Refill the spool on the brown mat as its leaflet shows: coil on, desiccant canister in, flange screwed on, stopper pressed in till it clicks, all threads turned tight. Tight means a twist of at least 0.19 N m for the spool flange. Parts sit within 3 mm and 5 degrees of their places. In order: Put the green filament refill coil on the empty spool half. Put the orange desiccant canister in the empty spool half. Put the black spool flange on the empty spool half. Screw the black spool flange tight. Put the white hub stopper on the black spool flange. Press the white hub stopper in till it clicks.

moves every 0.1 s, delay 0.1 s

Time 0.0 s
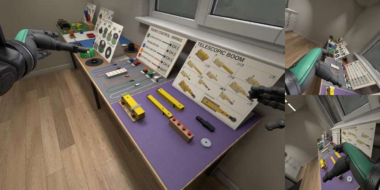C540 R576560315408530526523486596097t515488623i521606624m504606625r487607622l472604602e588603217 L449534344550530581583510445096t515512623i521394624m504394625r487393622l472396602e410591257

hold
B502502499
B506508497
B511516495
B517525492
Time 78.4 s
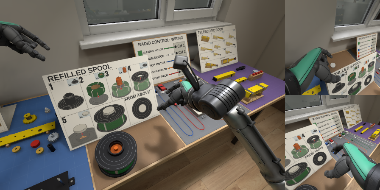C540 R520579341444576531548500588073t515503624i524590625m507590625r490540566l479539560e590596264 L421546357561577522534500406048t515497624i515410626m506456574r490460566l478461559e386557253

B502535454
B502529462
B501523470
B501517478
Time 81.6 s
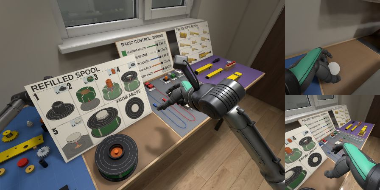C540 R520579341444576531548500588073t515503624i524590625m507590625r490540566l479539560e589596262 L412620384557577530546500411048t515497624i515410626m506456574r490460566l478461559e403579264

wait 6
L500499500
hold
hold
hold
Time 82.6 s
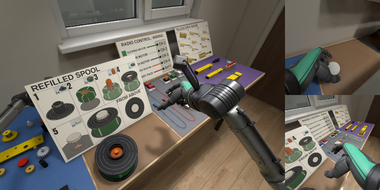C540 R520579341444576531548500588073t515503624i524590625m507590625r490540566l479539560e589596262 L412621385557577530546500411048t515497624i515410626m506456574r490460566l478461559e403579264

L500506500
L500513501
L500515500
L500511500
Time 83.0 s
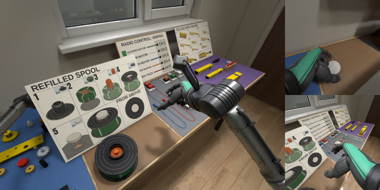C540 R520579341444576531548500588073t515503624i524590625m507590625r490540566l479539560e589596262 L412624385557577530546500411048t515497624i515410626m506456574r490460566l478461559e404580265

L500507500
L500503500
hold
hold
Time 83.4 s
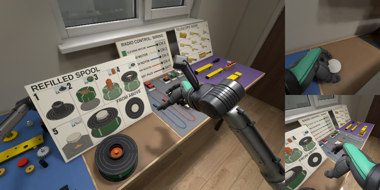C540 R520579341444576531548500588073t515503624i524590625m507590625r490540566l479539560e589596262 L412627385557576530546500411048t515497624i515410626m506456574r490460566l478461559e405580265

L500501500t500495500i500505500
Lt500489500i500510500
L501501500t500489500i500511500
Lt501500500i500501500
L500500500t500496500i500505500m500500499r500500499
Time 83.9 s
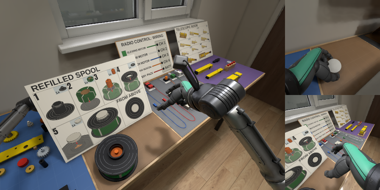C540 R520579341444576531548500588073t515503624i524590625m507590625r490540566l479539560e589596262 L412627385557577530546500411035t515488624i515419626m506456574r490460566l478461559e406580265

Lt501488499i501512499m500500497r500500497l501499498
Lt501479497i502520497
Lm500500497r500500497l501499497
Lt502479497i502521496m500500497r500500497
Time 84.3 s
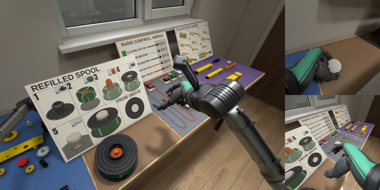C540 R520579341444576531548500588073t515503624i524590625m507590625r490540566l479539560e589596262 L412627385557577530546500411033t515486624i515421626m506456572r490460564l479460558e406580266

Lm500500497l500500498
Lm500500497r500500497l500500498
Lt501479496m500500497l500500498
L500498500
L500493500m500500497r500499497l500499498
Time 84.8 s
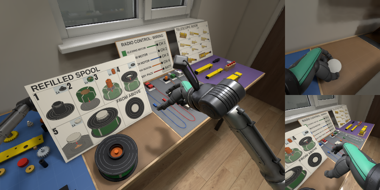C540 R520579341444576531548500588073t515503624i524590625m507590625r490540566l479539560e589596262 L412627385557577530546500411032t515486624i516421626m506456567r490460560l479460554e406580266

L500486500
L497475501499502500500
L494465503498504499500t502479496m500499498r500499498l500499498
L493454504498505498500
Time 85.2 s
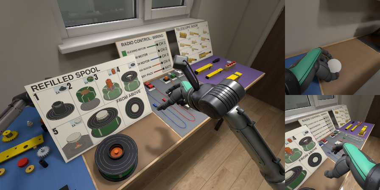C540 R520579341444576531548500588073t515503624i524590625m507590625r490540566l479539560e589596262 L411620385558577528544499410032t515486624i516421626m506456564r490459557l478459552e404579265

L492447504497506498500
L492443503497506499500
L495443501497506499500
L500444496497506499500e492475507
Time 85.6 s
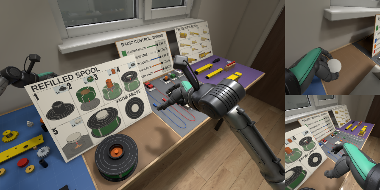C540 R520579341444576531548500588073t515503624i524590625m507590625r490540566l479539560e589596262 L408598386561576520537495407032t515486624i516421626m506455563r490458556l478458551e402570270

L505444490498506499500e490478502
L510447484500506499500e487486495
L515448479501506499500
L519454475501505499500
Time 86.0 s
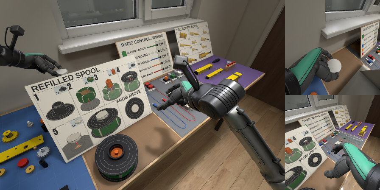C540 R520579341444576531548500588073t515503624i524590625m507590625r490540566l479539560e589596262 L411576381563576514529493405032t515486624i516421626m506455563r490458556l478458551e398562271

L522454473502505499500
L524457471502505499500
L525458470502505499500
L528465467501506499500
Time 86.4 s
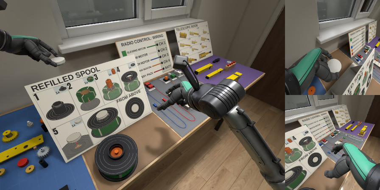C540 R520579341444576531548500588073t515503624i524590625m507590625r490540566l479539560e589596262 L420557370564576512523496403032t515486624i516421626m506455563r490458556l478458551e392560266

L531473464501507499500
L535489462501507500500
L537503461500508500500
L537516462499508500500
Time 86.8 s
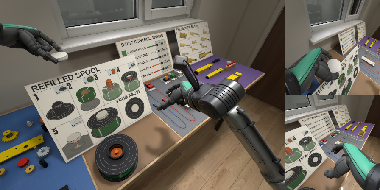C540 R520579341444576531548500588073t515503624i524590625m507590625r490540566l479539560e589596262 L433548354565576508514498401032t515486624i516421626m506455563r490458556l478458551e388560260

L536524465500507500500e490510476
L535532467500506500500
L533536469500505500500
L530539472500505500500
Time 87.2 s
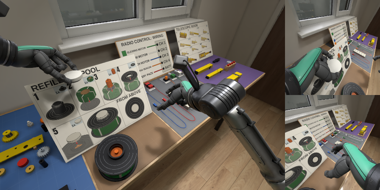C540 R520579340444576531548500588073t515503624i524590625m507590625r490540566l479539560e589596262 L448559340564576502505498400032t515486624i516421626m506455563r490458556l478458551e384564250

L529541474500504500500
L529543474500504500500
L529543474500504500500
L528542474501504500500
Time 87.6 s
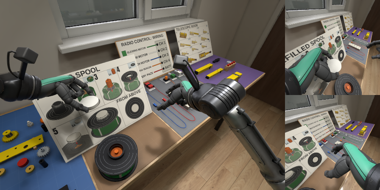C540 R520579340444576531548500588073t515503624i524590625m507590625r490540566l479539560e589596262 L460576329564577499500499400032t515486624i516421626m506455563r490458556l478458551e382569241

L528542474501504500500
L528542474500504500500
L528542475500504500500
L523538479500503500500
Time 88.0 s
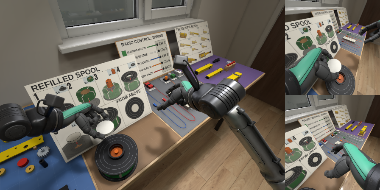C540 R520579341444576531548500588073t515503624i524590625m507590625r490540566l479539560e589596262 L472594318564577496494499400032t515486624i516421626m506455563r490458556l478458551e383574234

L517533484500502500500
L509524491
L503515497t503479497r500499500
L500508499
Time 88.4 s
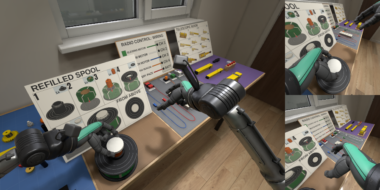C540 R520579340444576531548500588073t515503624i524590625m507590625r490540566l479539560e589596262 L478606313564576495492500400032t515486624i516421626m506455563r490458556l478458551e386580230

hold
L500501500
hold
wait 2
L500501499502500501500
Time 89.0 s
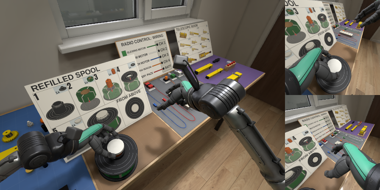C540 R520579340444576531548500588073t515503624i524590625m507590625r490540566l479539560e589596262 L478608313564576495492500400033t517486624i516421625m506455563r490457556l478458551e386580229

L499504498
L499505498502500501500
L500505500
L500505500
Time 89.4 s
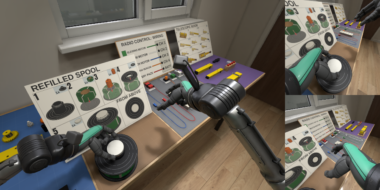C540 R520579340444576531548500588073t515503624i524590625m507590625r490540566l479539560e589596262 L478609312563577497492502400033t517486624i516421625m506455563r490457556l478458551e386580228

L500504500
Lt500479496
L500501500
hold
hold
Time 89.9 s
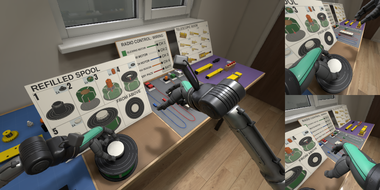C540 R520579340444576531548500588073t515503624i524590625m507590625r490540566l479539560e589596262 L478611312563577497492502400033t516486624i516421625m506455563r490457556l478458551e387581228

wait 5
Lt500489499i501511499
L500499500t500499500i500501500
Lt500501500i500499500
L500499500t500501500i500499500
Lt500502500i500498500
L500498500t500502500i500498500
L500492500t500506500i500494500m500501504r500500503l500501503
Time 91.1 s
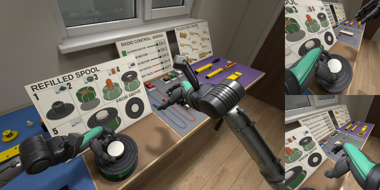C540 R520579340444576531548500588073t515503624i524590625m507590625r490540566l479539560e589596262 L478610312563577497492502400036t516488624i516419626m506455563r490457556l478458551e387581228

L500487501500500501500t499504500i500496500m500502507r500501504
L502488506500500507500m500502507r500502507l501502506
L504492512501500513500m500500506l500501503
L506495516502500518500m500499504r499499503l500500503
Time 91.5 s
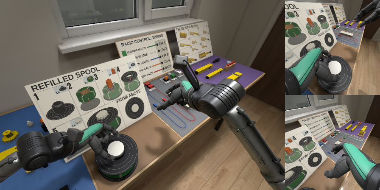C540 R520579341444576531548500588073t515503624i524590625m507590625r490540566l479539560e589596262 L478607313560580497492502400042t515493625i515414626m506457569r490459561l478460554e387581230

L506496517502500519500m500499503r500500502l500500502
L505497515502500517500r500500502
L504500512501500514500m500500501r500501502
L502503506501500508500l501500501
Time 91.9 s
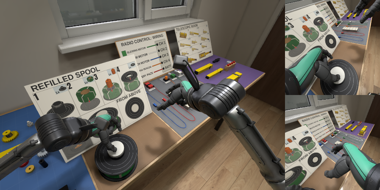C540 R520579340444576531548500588073t515503624i524590625m507590625r490540566l479539560e589596262 L479606320539592499492502400043t515493624i515414626m506456574r490459565l478460558e394585243

L501506502500500503500
L500508500
L500510499l500501501
L501513499t499499500
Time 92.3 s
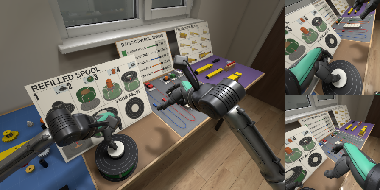C540 R520579341444576531548500588073t515503624i524590625m507590625r490540566l479539560e589596262 L479607322532595499492502400043t516494624i515414626m506456574r490459566l479460559e397586247

L501515499
Lt497498500
L501514499
hold
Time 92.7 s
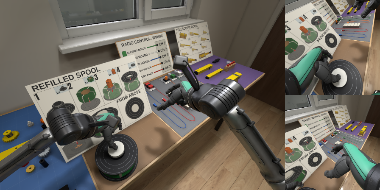C539 R520579341444576531548500588073t515503624i524590625m507590625r490540566l479539560e589596262 L479608323532595498491501400043t517494624i515414626m506456574r490460566l478461560e397586248

Lt496498501
L501512499t495497501
L501506499
L501500498
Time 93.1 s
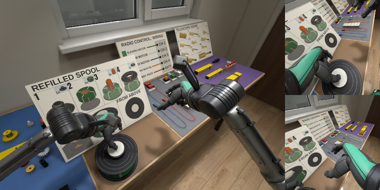C540 R520579341444576531548500588073t515503624i524590625m507590625r490540566l479539560e589596262 L479608322532595497491500400043t517494624i515414626m506456574r490460566l478461560e397586248

L499497494502499494500t495497501
L497496489502500487500t495498500
L495497483501500482500
L495500482499500481500t502502500e478487465
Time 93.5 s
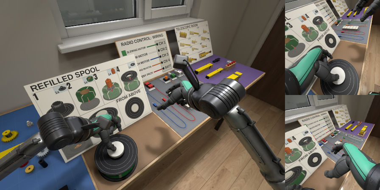C540 R520579340444576531548500588073t515503624i524590625m507590625r490540566l479539560e589596262 L479606319542591498491502400040t511490625i515414626m506456574r490460566l478461560e394586243

L495504483498500482500t504502500e480485468
L496507486499500484500
L498512491499500490500
L499513497
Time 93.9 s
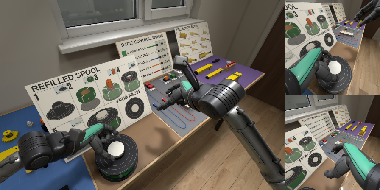C540 R520579341444576531548500588073t515503624i524590625m507590625r490540566l479539560e589596262 L478608312562578497492502400042t515492625i515414626m506456574r490460566l478461560e387581230

L500509500
L500504500
hold
hold
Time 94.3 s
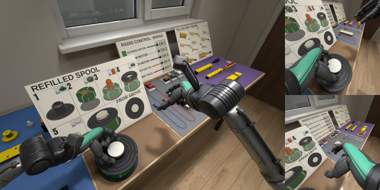C540 R520579341444576531548500588073t515503624i524590625m507590625r490540566l479539560e589596262 L478611312564577496492502400042t515492625i515414626m506456574r490460566l478461560e386581228

Lt500499500i499502500
Lt500494500i499507500
Lt500499500i500502500
Lt500496500i500504500m500500499l501500499
Lt500489499i501511499m500500497r500500497l501499498
Lt501481497i502520497l501500497
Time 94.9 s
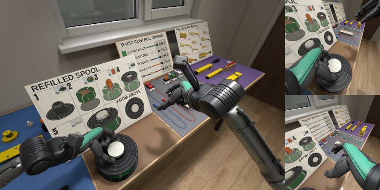C540 R520579341444576531548500588073t515503624i524590625m507590625r490540566l479539560e589596262 L478611312563577496492502400036t515488625i515418626m506456573r490460566l479461559e386581228

Lt501483497i502519497m500500497r500500497l501500497
Lt501480496i502522496m500500497r500500497l501500498
L500499499m500500497r500500497l500500498
L500497499m500500497r500500497l500500498
L500495500m500500497r500500497l500500498
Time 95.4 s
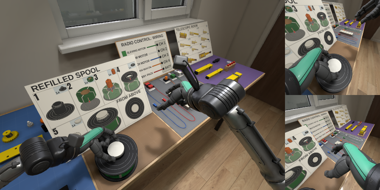C540 R520579341444576531548500588073t515503624i524590625m507590625r490540566l479539560e589596262 L478611312563577496492502400031t515485624i515420625m506456569r490460561l479461555e386581228

hold
Lt503480497m500500497r500499497l500499498
hold
hold
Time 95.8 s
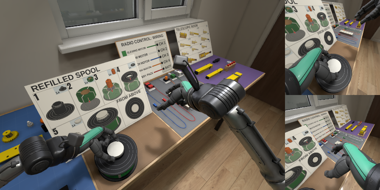C540 R520579341444576531548500588073t515503624i524590625m507590625r490540566l479539560e589596262 L478610312563577496492501400032t513485624i514420625m506456565r490460558l479460553e387581228

L500500499t502490499i501511499r499500500
L500502499t499500500i500499500m500500501r500501501l500501501
Lt500501500i500499500
Lt500501500i500499500l500500501
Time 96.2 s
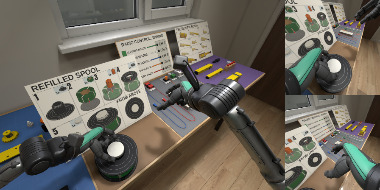C540 R520579341444576531548500588073t515503624i524590625m507590625r490540566l479539560e589596262 L478611312564577496492502400033t513486624i514420625m506456564r490459557l478460552e387581228

Lt500502500i500499500
L499500500t500503500i500498500
L499495500t501508500i501492500m500500504r500500503l501500502
L499487500t502513500i501487500m500500506r500500504l501501504
L498475500500501500500i501491500m500500506r500501503
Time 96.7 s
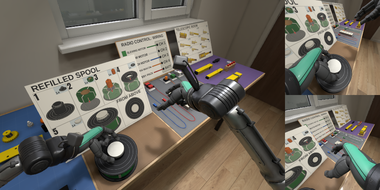C540 R520579341444576531548500588073t515503624i524590625m507590625r490540566l479539560e589596262 L478609312564577496492502400043t513492624i514412625m506457567r490460560l479460554e386581228

L495464500500503500500t501506500m500500505r500500502l500500504
L492455501500504501500r500500502
L490450501500505501500m500500502r500500502l500500502
L490448500499505501500r500500502
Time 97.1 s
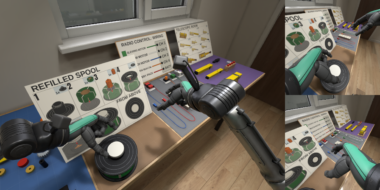C540 R520579341444576531548500588073t515503624i524590625m507590625r490540566l479539560e589596262 L475594312562578494488502401055t515501624i515406625m506457573r490460563l479461559e383575231

L490449500499505500500r500500502
L491453500499505500500
L492458500499505500500r500499501
L494468500
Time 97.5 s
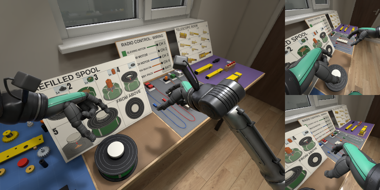C540 R520579341444576531548500588073t515503624i524590625m507590625r490540566l479539560e589596262 L471574311561578488481501402055t515501624i515406625m506457574r490460565l479461559e380567236

L496480500500502500500
L498491500
L499496500500501500500
hold
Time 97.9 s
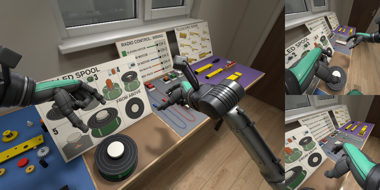C540 R520579341444576531548500588073t515503624i524590625m507590625r490540566l479539560e589596262 L470567311560579487478500402055t515501624i515406625m506457574r490460566l479461559e380565239

hold
hold
hold
hold
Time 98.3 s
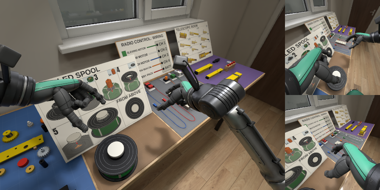C540 R520579341444576531548500588073t515503624i524590625m507590625r490540566l479539560e589596262 L470567311560579486478500403055t515501624i515406625m506457574r490460566l479461559e380565239

hold
L500500500
hold
hold
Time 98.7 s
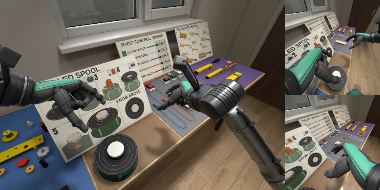C540 R520579341444576531548500588073t515503624i524590625m507590625r490540566l479539560e589596262 L470567311560579486478500403055t515501624i515406625m506457574r490460566l479461559e380565239

done
